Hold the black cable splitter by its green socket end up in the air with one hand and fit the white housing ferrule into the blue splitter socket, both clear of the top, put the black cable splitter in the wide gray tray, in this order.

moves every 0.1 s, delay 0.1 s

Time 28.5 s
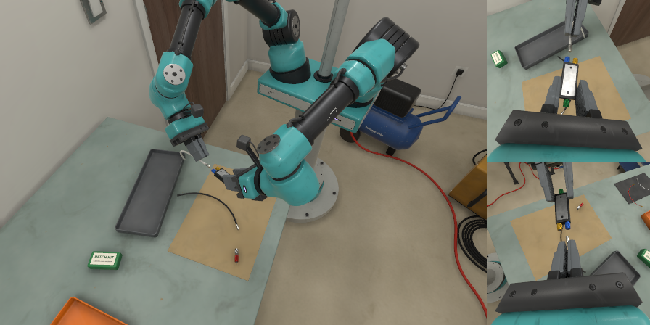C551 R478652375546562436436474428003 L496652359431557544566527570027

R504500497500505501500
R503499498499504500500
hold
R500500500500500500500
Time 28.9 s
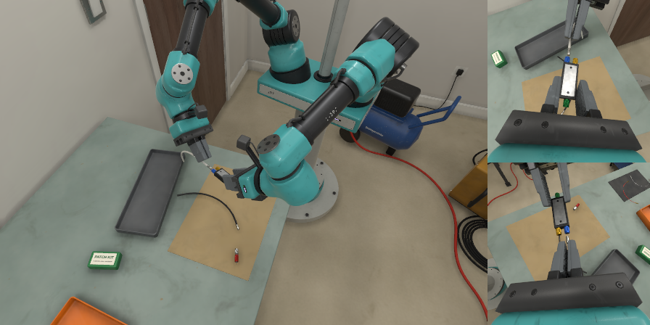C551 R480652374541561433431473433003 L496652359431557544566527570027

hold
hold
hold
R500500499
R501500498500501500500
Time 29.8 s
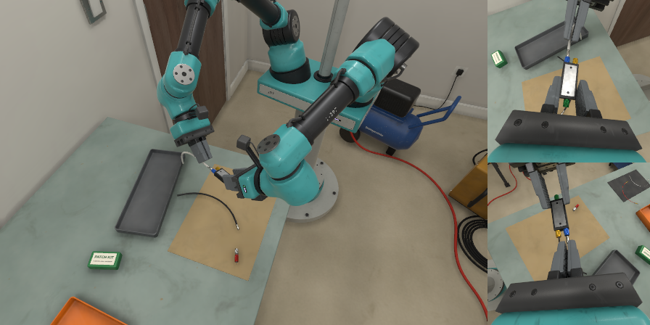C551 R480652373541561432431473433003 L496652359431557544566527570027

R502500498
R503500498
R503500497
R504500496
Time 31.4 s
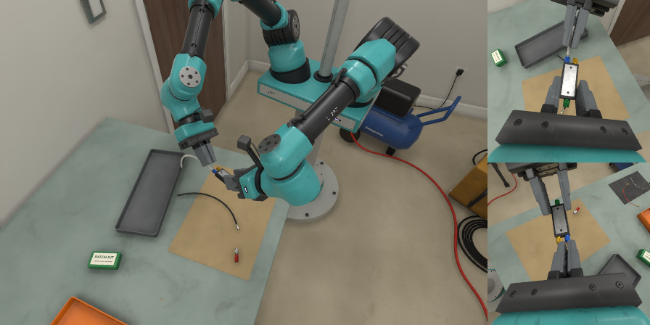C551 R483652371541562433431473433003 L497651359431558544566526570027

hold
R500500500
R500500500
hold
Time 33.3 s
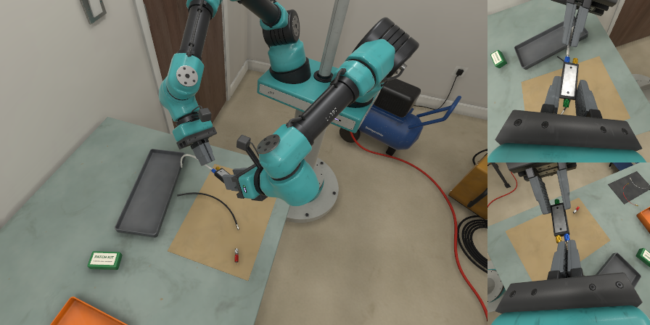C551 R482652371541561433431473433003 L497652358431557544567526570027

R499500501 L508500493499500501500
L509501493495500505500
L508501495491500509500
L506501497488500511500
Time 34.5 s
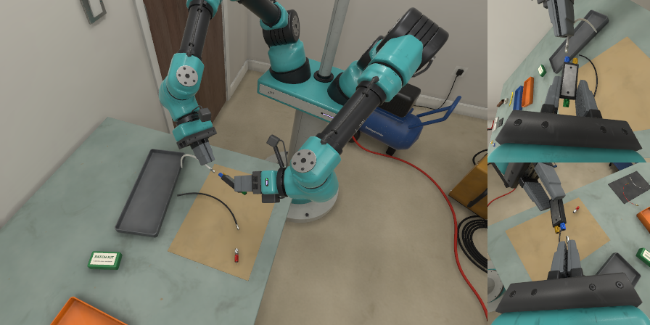C551 R482652371541561433431473433003 L502654356410538522544576547027

L501502501488500512500
L501503500487500512500
L500502500487500512500
L500502500487500513500
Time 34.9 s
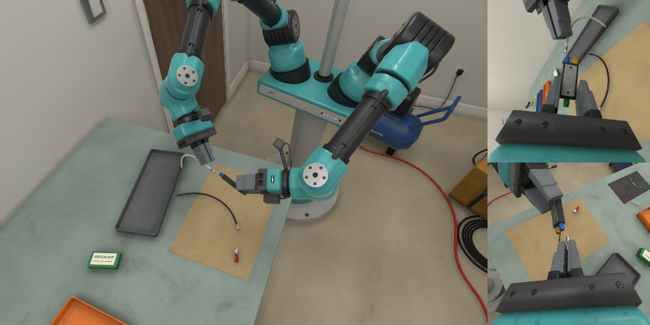C551 R482652371541561433431473433003 L502655356405525516529590531027

L500502500487500513500
L501503499487500512500
L500502500487501512500
L500503500488500512500
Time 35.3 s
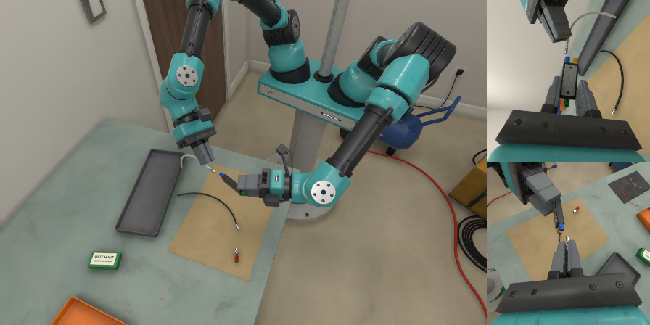C551 R482652371541561433431473433003 L502655356401510513511599512027

L500502500489500511500
L500501500492500508500
L500501500495500505500
L500501500497500503500
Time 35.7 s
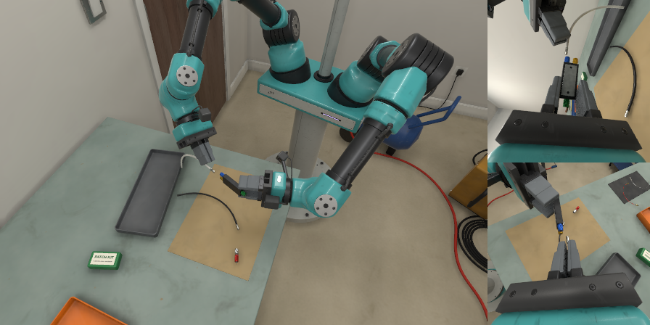C551 R482652371541561433431473433003 L502656356401497512497600498027

hold
hold
hold
R502501500
R504502500
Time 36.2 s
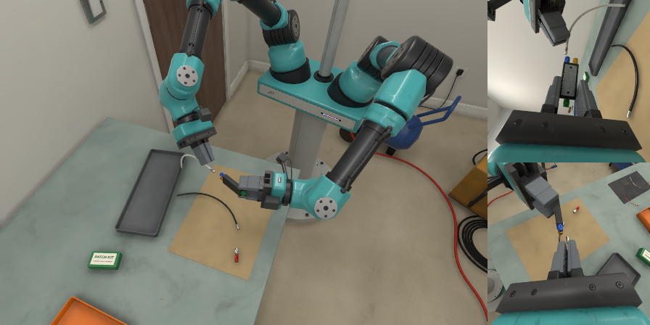C551 R482652371541561433431473433003 L502656356401496512495600496027

R506502501499500499500
R507502501
R505502501
R503501500
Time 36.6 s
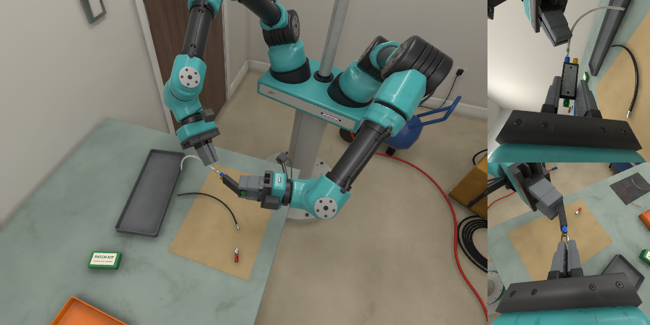C551 R485653372541560432430473433003 L502656356401496512495600496027

hold
R501500500
hold
hold
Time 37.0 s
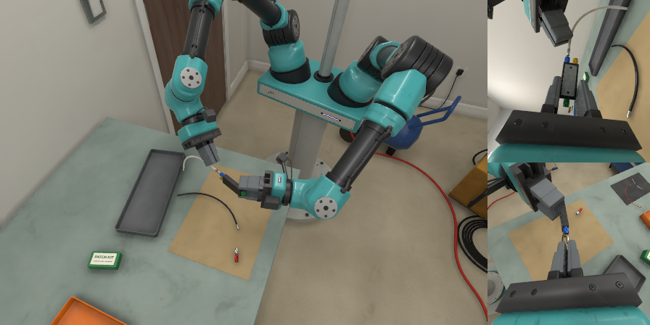C551 R485653372541560432431473433003 L502656356401496512495600496027

hold
hold
R500493500 L500493500
R500485500 L500485500
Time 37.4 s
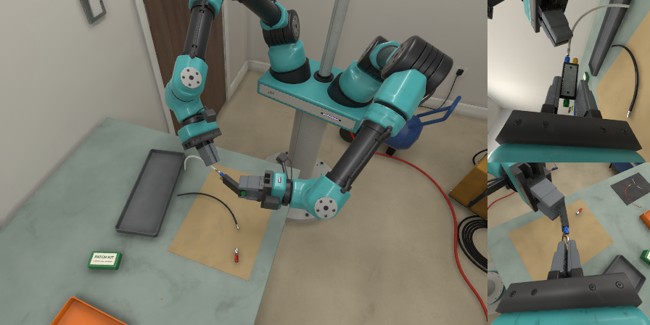C551 R485653372541561432430473433003 L502656356401496512495600497027

R500478501 L500478500
R500477500 L500477499
R500481500 L500481500
R500489500 L499489500
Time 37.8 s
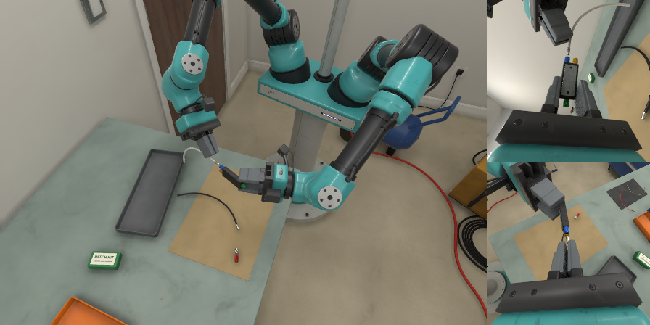C551 R485644372541561432430473434003 L502647356401496512495600496027

L499495500
R500498500
hold
hold
hold
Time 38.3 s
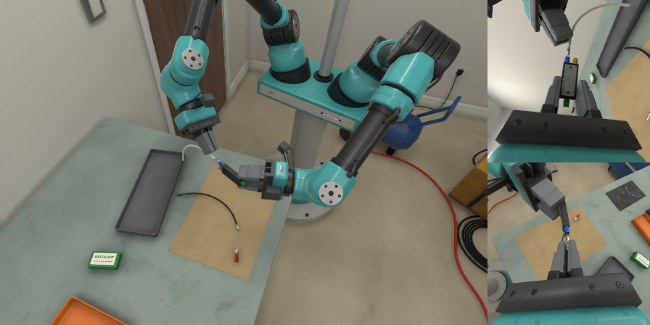C551 R485642372541561432430473433003 L502645356401496512495600496027

R500500499
R501500498500499500500
R502500497
R502499497
R502499498
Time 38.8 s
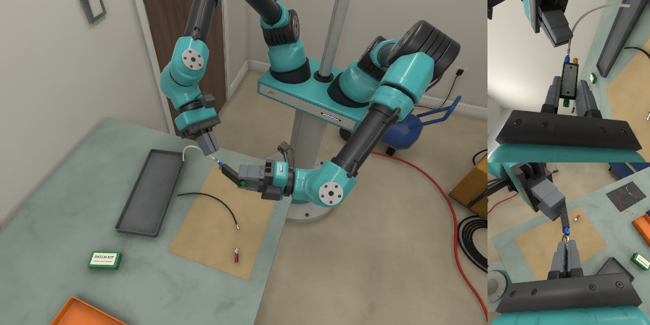C551 R485642371542561432431473433003 L502645356401496512495600496027

R502500498
R502501498
R503500497
R504500497
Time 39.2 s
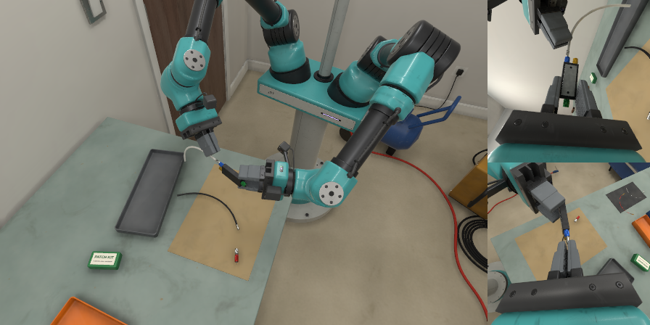C551 R486642370542561432431473433003 L502645356401496512495600497027

R505500496
R505501496
R505501496499500499500
R505501496 L497500503
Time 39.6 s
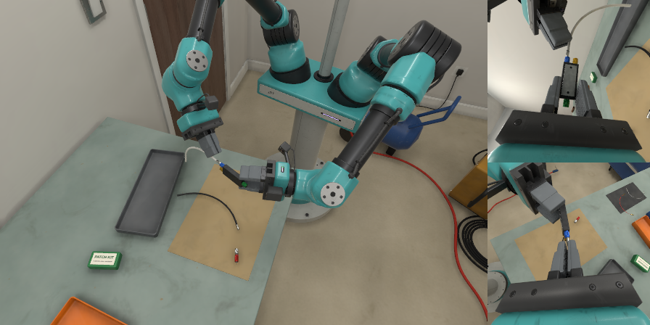C551 R487642369541561433431473433003 L502645355401495512495600497027

R506500495
R506500495
R500500500500500500500 L500500500500500500500
hold
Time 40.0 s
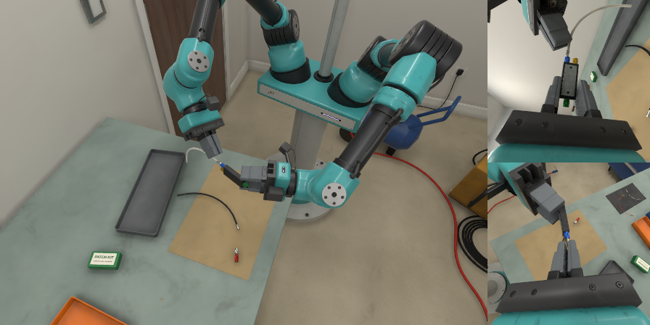C551 R488642368541561432431472433003 L503645355401495511495600497027

R501501500
hold
hold
hold
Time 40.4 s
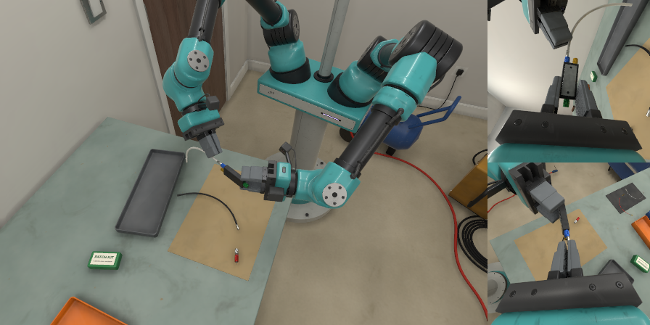C551 R487642369541561432431472433003 L503645355401495511495600497027

hold
hold
hold
hold
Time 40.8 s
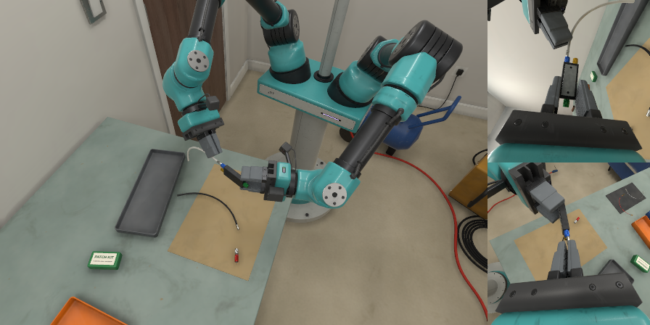C551 R487642369541561432431472433003 L503645355401495511495600497027

hold
R500501501500499499500
R498501502
R497501502
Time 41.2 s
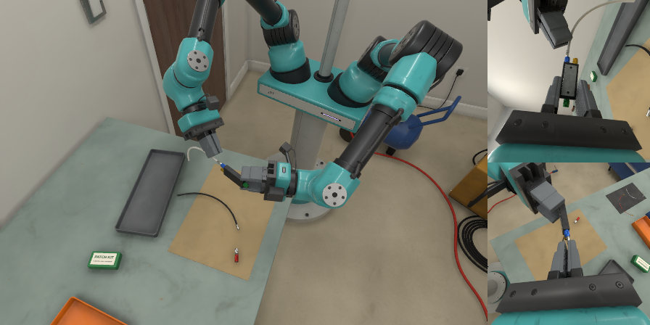C551 R487642369542561432431473433003 L503645355401495511495600497027

R497501503
hold
R500501500
R501500499
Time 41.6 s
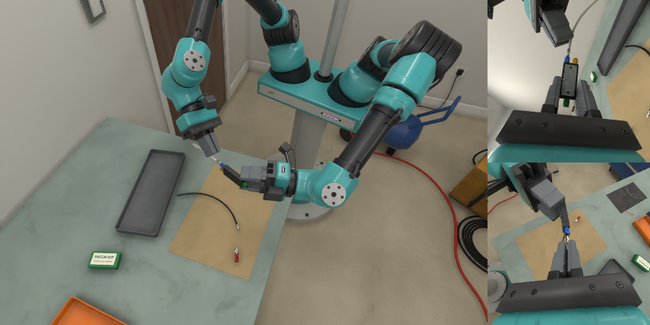C551 R486642370542560432431473433003 L503645355401495511495600497027

R501500499
hold
hold
hold
